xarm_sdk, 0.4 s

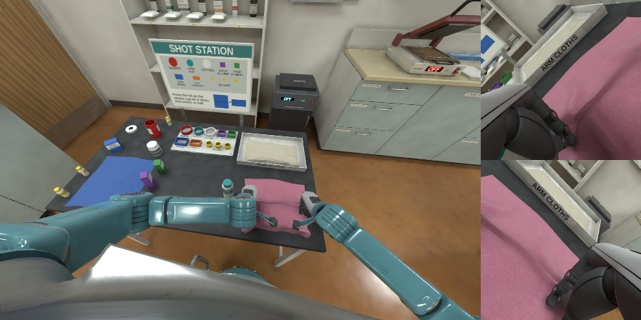R 402 -160 14, 0 -1 -100, 100 10 0, 0, tips 11 50 119, 20 40 122, 4 59 123. L 383 39 14, 0 0 -100, -100 -9 0, 0, tips 11 -47 120, 20 -40 122, 4 -58 124. Base. Camera 125 17 608, 61 14 -78, 22 -98 0
right.set_servo_cartesian([402.1, -160.1, 14.1, 179.8, 0.5, 95.5])
right.set_gripper_position(0)
right.move_thumb(10.9, 50.4, 118.8)
right.move_index(20.1, 40.2, 121.7)
right.move_middle(4.1, 59.5, 123.2)
left.set_servo_cartesian([383.3, 38.8, 13.8, 180.0, 0.2, -84.7])
left.set_gripper_position(0)
left.move_thumb(11.0, -47.2, 120.2)
left.move_index(20.4, -40.2, 121.8)
left.move_middle(4.3, -58.3, 123.6)
base.move(0.0, 0.0, 0.0)

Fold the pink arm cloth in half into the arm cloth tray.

right.set_servo_cartesian([401.3, -160.1, 28.7, 180.0, 0.0, 95.0])
right.move_thumb(18.9, 69.3, 108.8)
right.move_index(18.3, 25.5, 113.0)
right.move_middle(4.3, 52.6, 120.4)
left.set_servo_cartesian([382.8, 39.2, 28.8, 179.8, 0.2, -84.7])
left.move_thumb(19.0, -69.2, 108.6)
left.move_index(17.5, -24.8, 112.6)
left.move_middle(4.7, -50.1, 120.8)
base.move(0.0, 0.1, 0.0)
